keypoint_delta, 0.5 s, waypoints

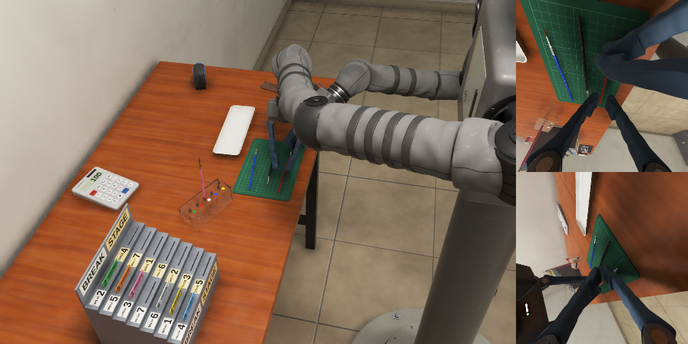R 40 921 1085, -72 50 -48, 42 87 28, 4. L 17 916 999, -12 88 -46, 97 0 -25, 16. Camera 960, -4 68 73, 100 5 0

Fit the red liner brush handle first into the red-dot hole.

R500512502499497498503505501 L501517501499500500499499500
